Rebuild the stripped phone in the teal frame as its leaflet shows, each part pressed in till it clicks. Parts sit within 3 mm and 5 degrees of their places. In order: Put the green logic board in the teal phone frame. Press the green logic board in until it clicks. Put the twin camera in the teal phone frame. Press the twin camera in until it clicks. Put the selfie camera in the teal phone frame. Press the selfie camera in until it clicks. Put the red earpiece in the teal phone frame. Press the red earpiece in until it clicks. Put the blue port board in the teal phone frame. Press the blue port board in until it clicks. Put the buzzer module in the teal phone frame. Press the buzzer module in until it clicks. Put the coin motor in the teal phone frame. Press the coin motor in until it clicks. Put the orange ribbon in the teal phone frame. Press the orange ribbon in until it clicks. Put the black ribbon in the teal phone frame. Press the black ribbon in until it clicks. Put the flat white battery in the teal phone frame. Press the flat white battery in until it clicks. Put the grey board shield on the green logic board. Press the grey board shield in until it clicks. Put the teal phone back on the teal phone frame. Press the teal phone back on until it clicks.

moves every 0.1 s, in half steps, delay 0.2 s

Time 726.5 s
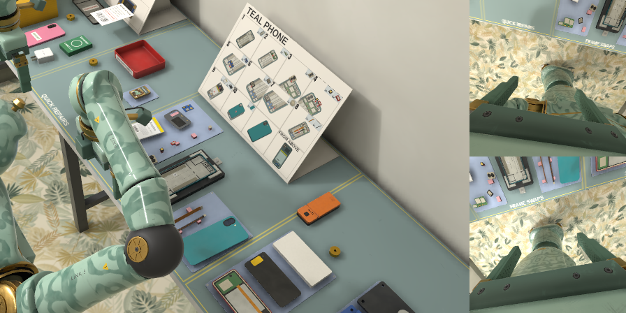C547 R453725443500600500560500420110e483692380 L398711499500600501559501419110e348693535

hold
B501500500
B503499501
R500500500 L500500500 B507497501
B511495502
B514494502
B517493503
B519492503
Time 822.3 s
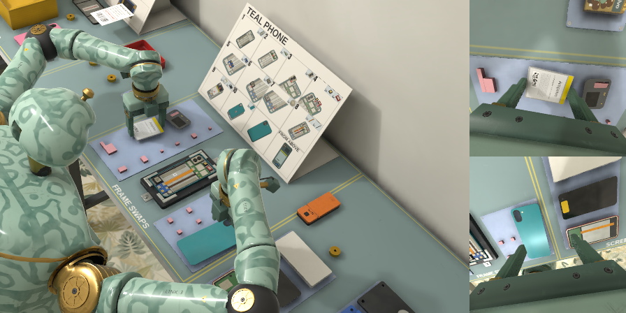C547 R519763439500600500556500417087e524713366 L464783534500600500588500548080e396734559

L506470485500498500500
L516468470500496500500
L531474446500494500500
L542478425500494500500
L548486413500494500500
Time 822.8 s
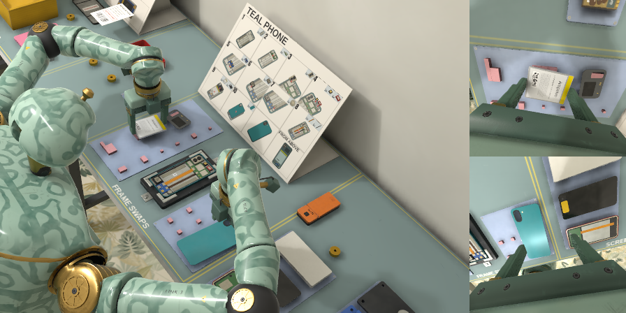C547 R519763439500600500556500417087e524713366 L467777530500600501587500550080e399731558

L550492414500492500500e579504466
L549498416498492500500
L550502414498492500500
L550506414500492500500
L547508417500494498500
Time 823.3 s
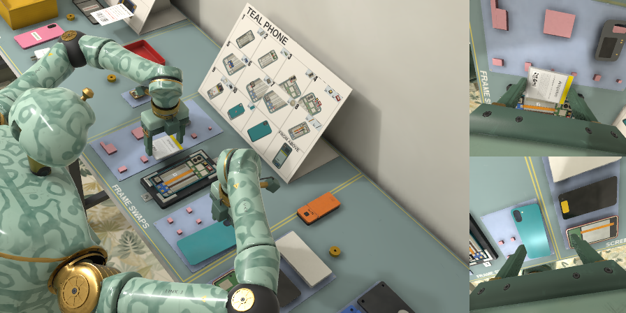C547 R519763439500600500556500417087e524712366 L481775506499600500583501556080e423730547

L537512436498494498500
L524514459498494498500
L511514479
L503512492
hold
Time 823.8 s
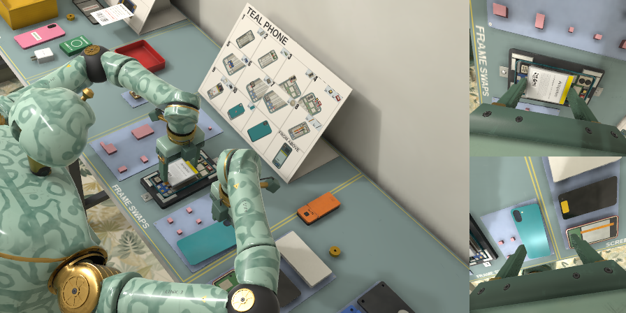C547 R519764439500600500556500417087e524712366 L489778492500600500580500560080e434732538

hold
hold
L498502502
L498506504502500498500
L500510502
L500510500500500498510
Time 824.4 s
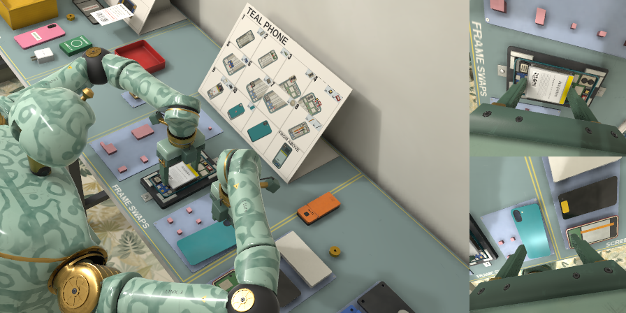C547 R519763439500600500556500417087e524712366 L489779492500600500580500560080e434733538

L498508500500500500504
hold
hold
hold
hold
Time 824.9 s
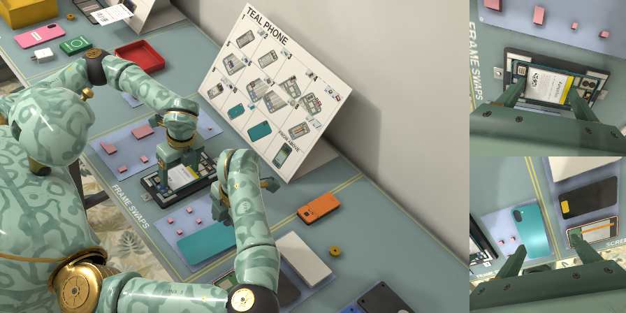C547 R519764439500600500556500417087e524712366 L489781492501600501580499560084e434734539

hold
L500490500
L500484500500500500460
L498486498500500500460
L498494498500500500460
L500498500500500500475
L500500500
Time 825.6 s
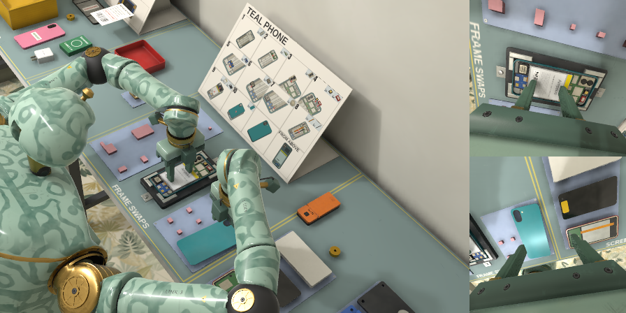C547 R519763439500600500556500417087e524712366 L489779492501600501580499560035e434733538

hold
L498500500
L498508502
L496516501
L496522501502500500500
L498524500
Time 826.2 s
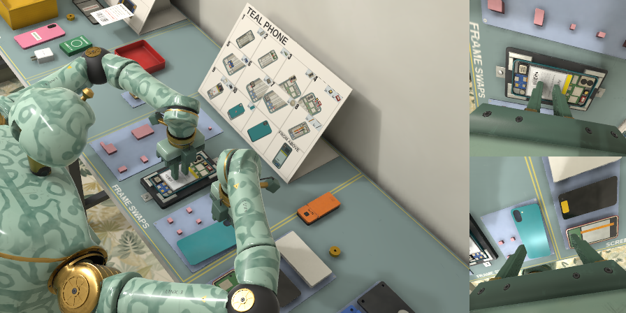C547 R519763439500600500556500417087e524712366 L489781492501600501580499560020e434734539

L498526500
hold
L498516502
L498504502e500510502
L498502502
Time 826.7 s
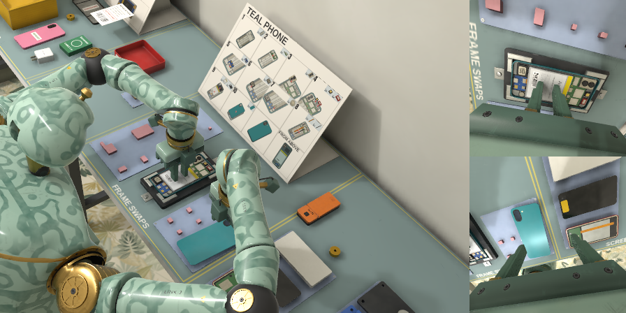C547 R519764439500600500556500417087e524713366 L489781492500600501580499560019e434734539

hold
L498502500
hold
L498500500
L498492500
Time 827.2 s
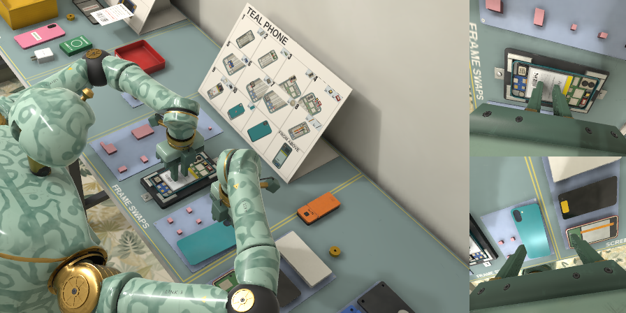C547 R519763439500600500556500417087e524712366 L489781492500600501580499560020e434735539

L498480504500500500540
L498474516
L497478536500498500500
L495484568500496500500
L492486594500496500500
L490490608500496500500
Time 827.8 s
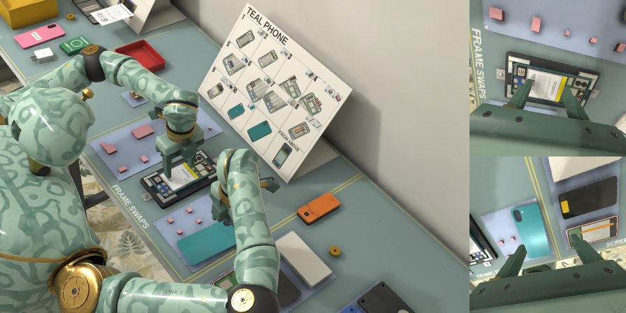C547 R519763439500600500556500417087e524712366 L489777498500600501579499561060e430731542

L492492610500496500500
L492498608500496500500
L492502608500494500500
L492508608500494500500
L493512604500496500500
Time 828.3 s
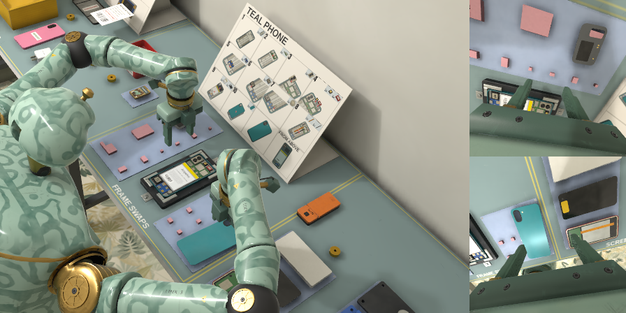C547 R519763439500600500556500417087e524712366 L487775525500600500577500564060e418729550

L494516580500496500500
L495520554
L497518526
L499514508
L500508500
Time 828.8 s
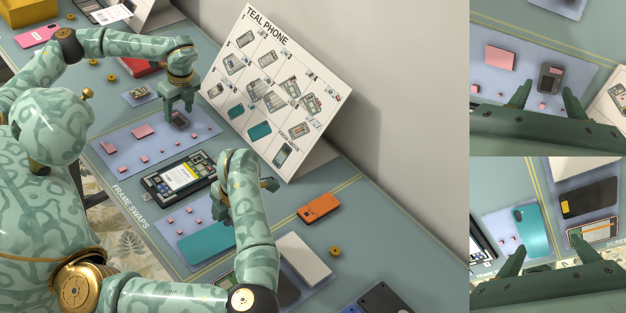C547 R519763439500600500556500417087e524712366 L485779546500600500575500567060e413731553

hold
hold
hold
L496502498500498500500
L495506495500496500500
L496512498
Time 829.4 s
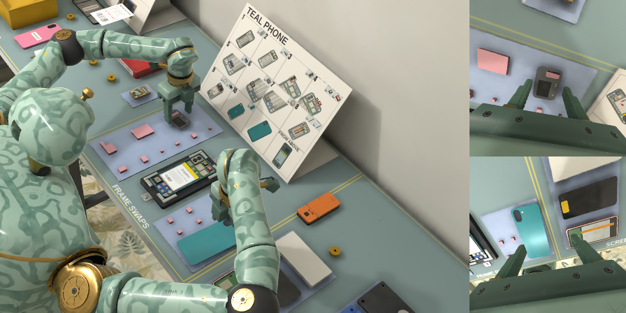C547 R519763439500600500556500417087e524712366 L485781547500600500575500567060e413732553

L498514500
hold
hold
hold
L500498498500500500487
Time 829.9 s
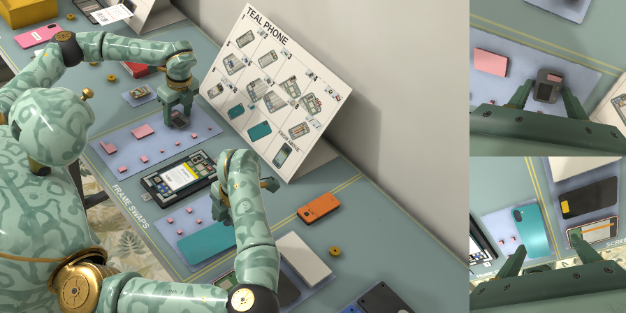C547 R519764439500600500556500417087e524712366 L485783547500600500573500568060e413733553

hold
hold
L498500500
L498494500
L498482500
L501472492
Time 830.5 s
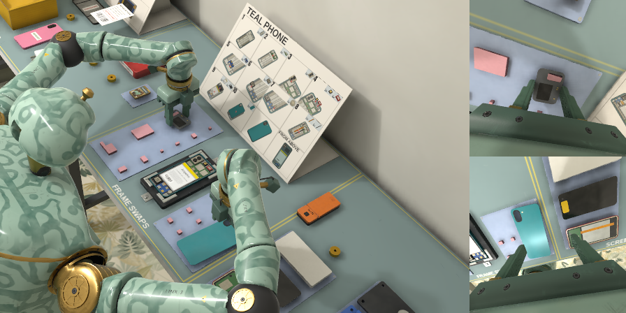C547 R519763439500600500556500417087e524712366 L485783546500600500573500568049e413733553

L507466477500502500500
L516468456500504500500e524488487
L527472433500504500500e539492479
L533480416500504500500
L534486410500506500500
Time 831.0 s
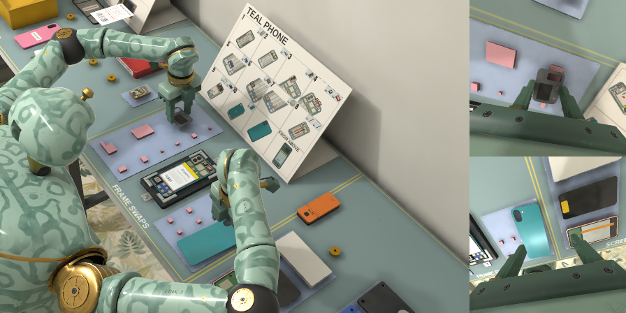C547 R519764439500600500556500417087e524713366 L487777540500600500575500567049e417730550

L532494409500506500500
L534500410500506500500
L534506410
L534510410500504500500
L528514423500506500500
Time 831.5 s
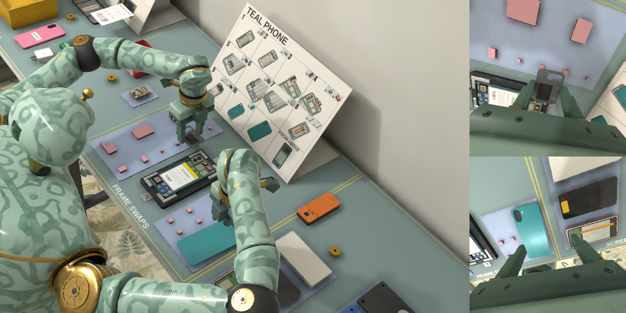C547 R519763439500600500556500417087e524712366 L495775520499600500577500564049e428728543

L521516444
L512516467498502498500
L504516486
L501510496
L498504500
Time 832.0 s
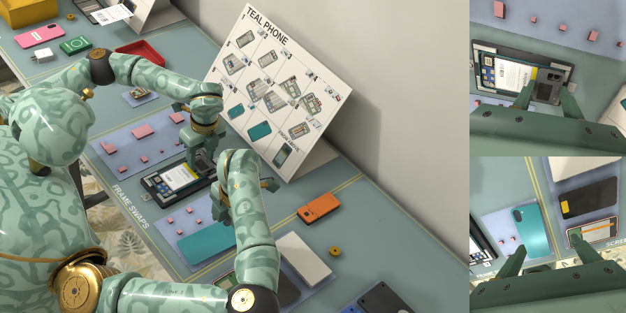C547 R519764439500600500556500417087e524712366 L502779502500600500579500561049e438731534

L498500500
hold
hold
L500500502
L499502504
L498502504502500500500
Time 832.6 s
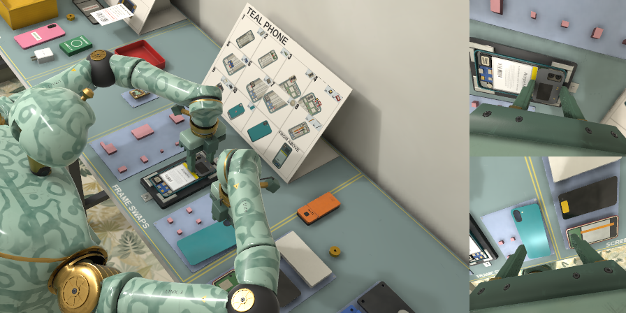C547 R519763439500600500556500417087e524712366 L502780502500600500579500561049e438732535

L498500502502500500504
hold
hold
hold
L498494498
L498490498500500500460
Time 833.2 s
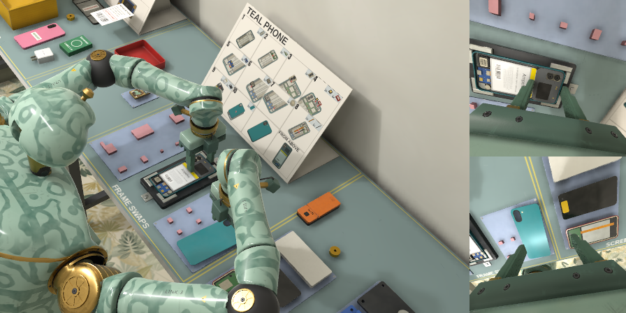C547 R519764439500600500556500417087e524712366 L502780503500600501579500561053e438732535

L500492500500500500460
L500496500500500500460
L498498500500500500480
hold
hold
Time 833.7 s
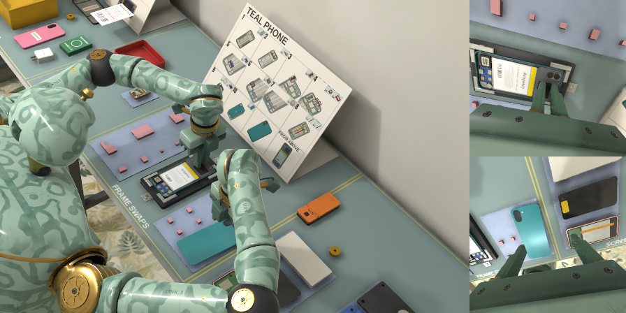C547 R519764439500600500556500417087e524712366 L502779503500600501580500561000e438731534

L500500500
L500504498
L501508496
L501510496
L500510498e502516500
L498516500
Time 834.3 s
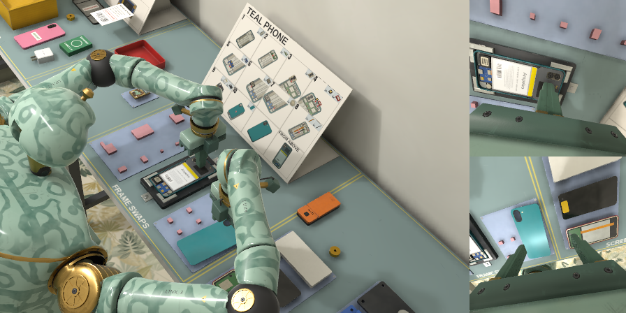C547 R519763439500600500556500417087e524712366 L502780502500600501579500561000e438732534

L498524500
L498526500
hold
L498514498
L498502498
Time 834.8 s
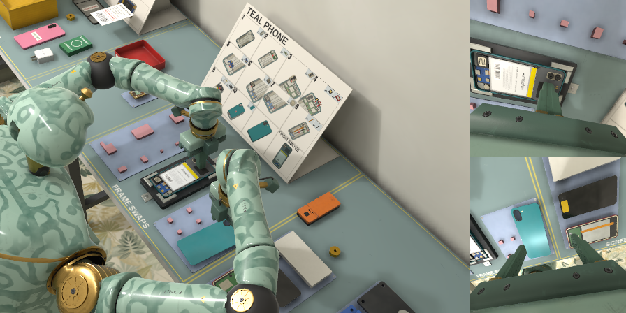C547 R519763438500600500556500417087e524712366 L503781503501600501579499561000e438733535

L498500498
hold
hold
hold
L500490498
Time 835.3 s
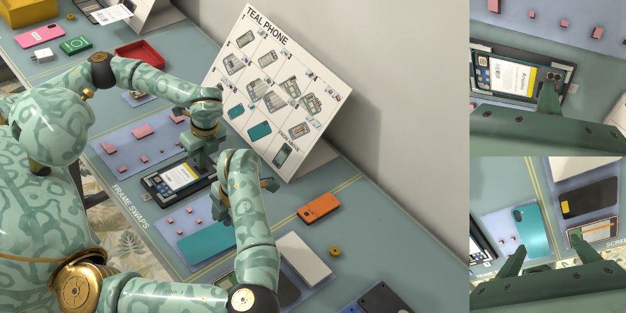C547 R519763439500600500556500417087e524712366 L502781502500600501579500561000e438733534

R498504502 L496480499
R486530516 L485474508
R474558533 L467476520
R466572544e518516549 L443480539
R466570542 L419482552
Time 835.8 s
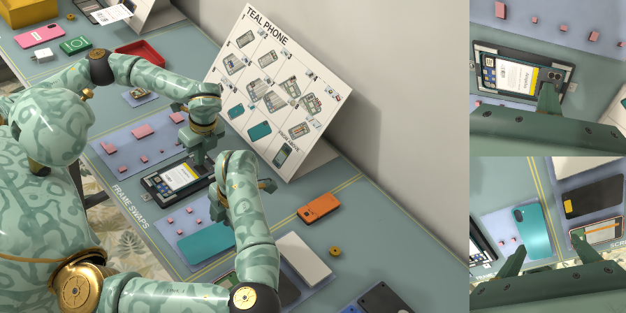C547 R517770442500600500556500417087e526714370 L499777504500600501579500561000e435730537

R477550525 L408480559
R491526509 L406476558
L406472558
L403472560
L403474560
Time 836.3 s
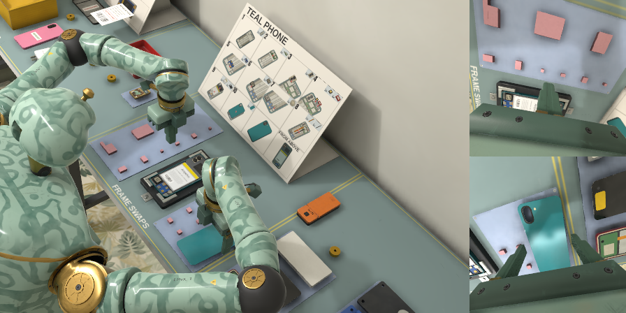C547 R512781448500600500556500417087e528717377 L477771518500600501579499561000e414728552

L406474558
L406472558
L408474557
L428480545
L452486528
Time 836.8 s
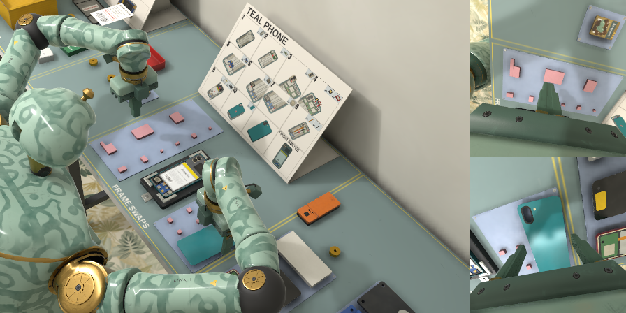C547 R512781448500600500556500417087e528717377 L453765534500600500579499561000e387725559

R500500500 L476492513
L491496505
hold
hold
R498504498500502500500
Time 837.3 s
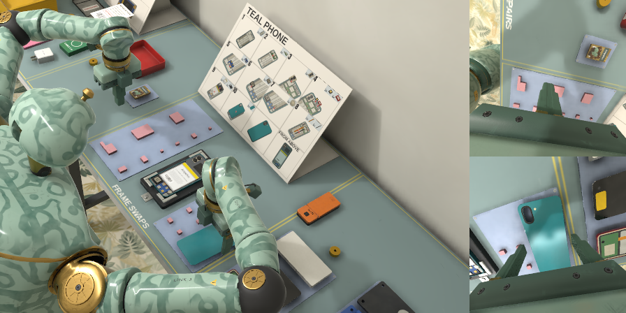C547 R512781448500600500556500417087e528717377 L447763538500600500579500561000e380725559

R497510496
R497514496
R498514498
R500508500
hold
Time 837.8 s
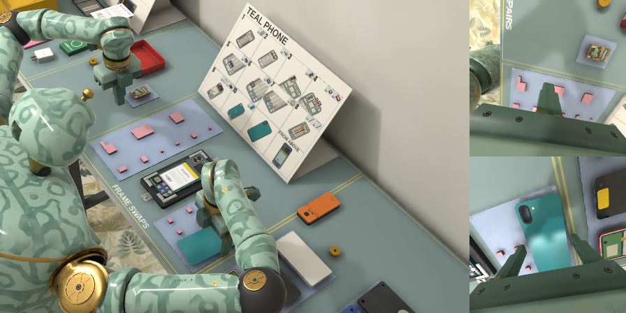C547 R512783447500600500556500417087e529719377 L447763538499600500579500561000e380725559

hold
R498500500500500500485
hold
hold
hold
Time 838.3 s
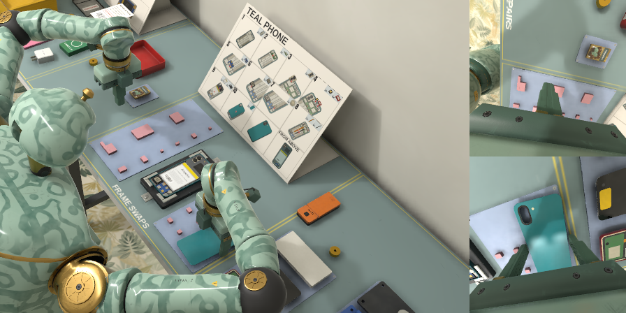C547 R512784447500600500556500417075e529719377 L447763538499600500579500561000e380725559

R500492498
R500482498500500500497
R497472508500500498497
R489468521500498498497
R482468544500498500497
R475472569500496500497
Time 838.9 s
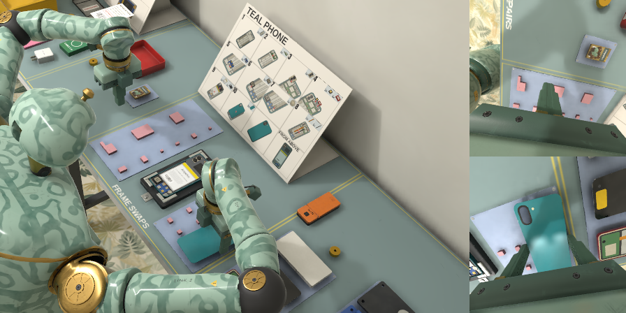C547 R512781448500600500556500417075e528717377 L447763538499600500579500561000e380725559

R469480587500496500497 L498500500500500498500
R464488592500496500497
R464494592500496500497
R466500592502496500497
R466504592502496500497
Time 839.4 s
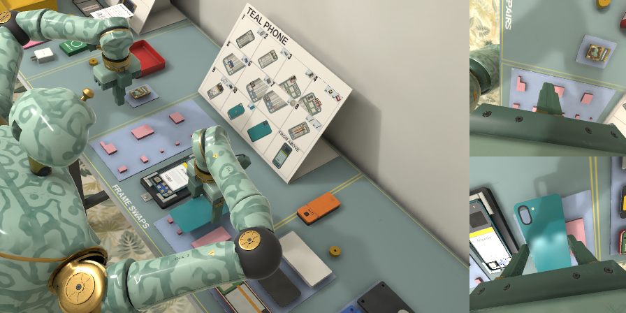C547 R505775466500600499558499419075e526713397 L447763538500600501579500561000e379725559

R466508592502496500497
R471510581
R478512558502498500500
R488514533502498498500 L500498498
R496514514502498498500
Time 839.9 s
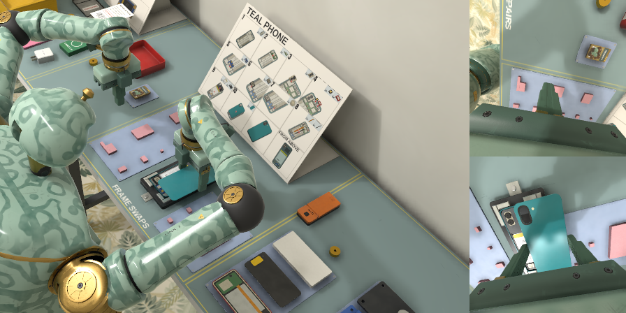C547 R496776490500600499561499421075e518714423 L447763538500600501579500561000e379725559

R500512502
hold
hold
R498498500
hold
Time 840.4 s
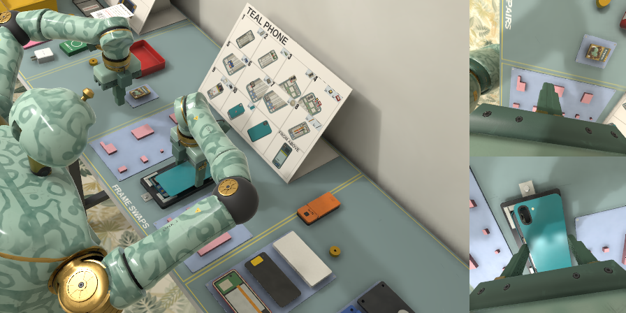C547 R495779493500600500562500421075e518716425 L447763538500600500579500561000e379725559

R494498501
R488500502500500502500
R483502504
R481502504
R485504504
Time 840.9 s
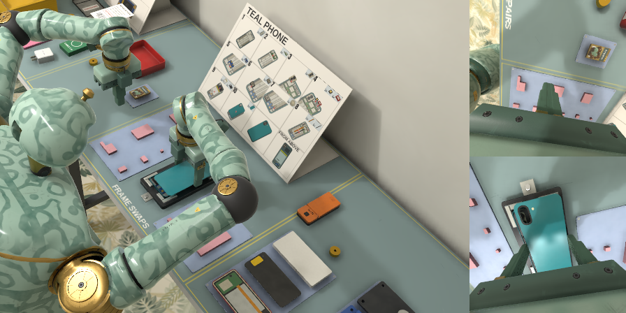C547 R493779494500600500562500421075e517716426 L447763538500600500579500561000e379725559

R492506501
R498506500500500502510
R498502498500500502504
hold
R498498500
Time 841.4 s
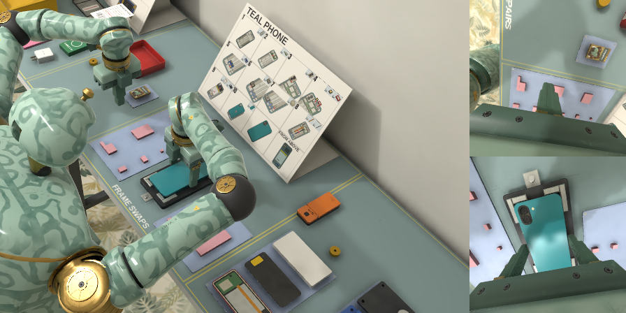C547 R491781494499600500562500421086e517717427 L447763538500600500579500561000e379725559

hold
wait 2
R500492498
R500488498502500498460
R500488500502500498460
R498494500500500500460
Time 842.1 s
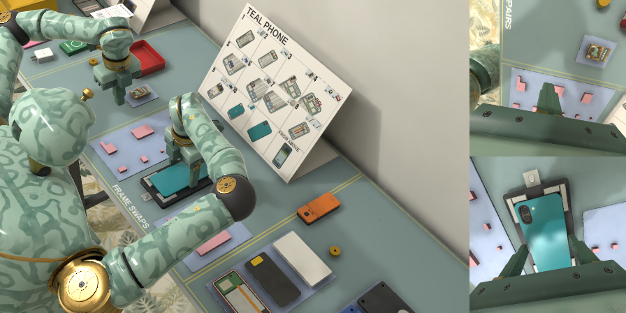C547 R491780494499600499562500421079e517717427 L447763538500600500579500561000e379725559

R498498500500500500481
R498500498500500500500
hold
R500500500
R500508500
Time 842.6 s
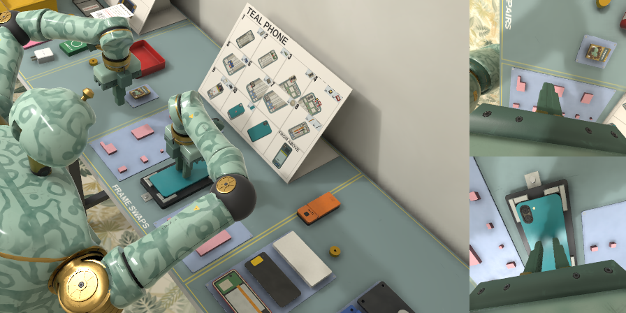C547 R491779494499600500562501421020e517716426 L447763538500600500579500561000e379725559

R500516500498500500500
R498522500
R498524500
R498526500
hold
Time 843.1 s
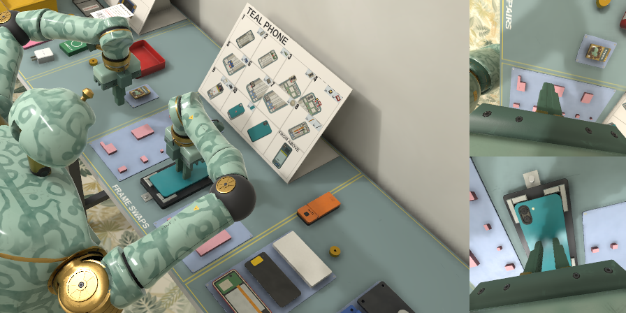C547 R491781495499600500562500421020e517717427 L447763537500600501579499561000e379725559

R498514498
R498504498
R498502498
R498502500
hold
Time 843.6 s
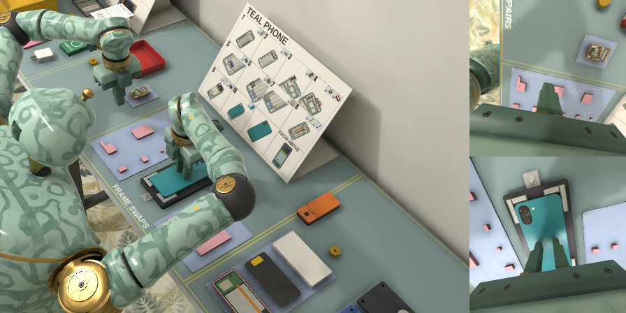C547 R491781495499600499562500421020e517717427 L447763538500600500579500561000e379725559

hold
R498490500
R498480498500498500540
R502472488
R507468475
R514460453
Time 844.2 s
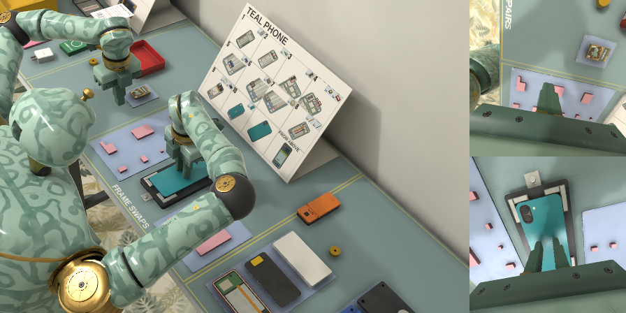C547 R491778494499600499562500422041e517715426 L447763538500600500579500561000e379725559

R520452438
R521448428
R522444426
R522442426
R521444430
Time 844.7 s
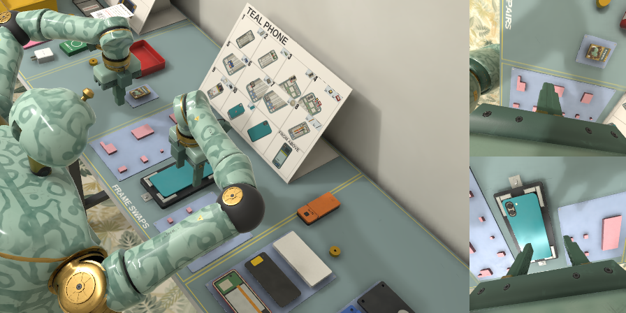C547 R496767481499600500562500422060e521708410 L447763538500600500579500561000e379725559

R517456446
R511472463
R504486482
hold
hold
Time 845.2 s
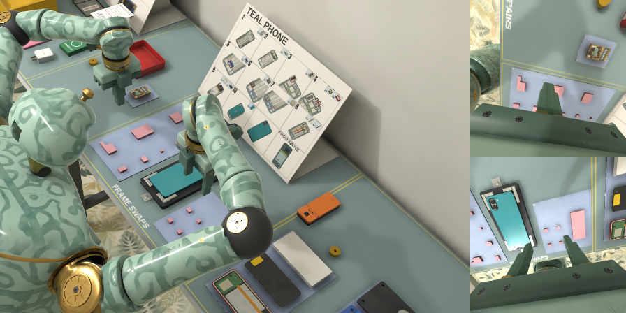C547 R500756467499600500562500422060e522703397 L447763538500600500579500561000e379725559

hold
hold
hold
hold
hold
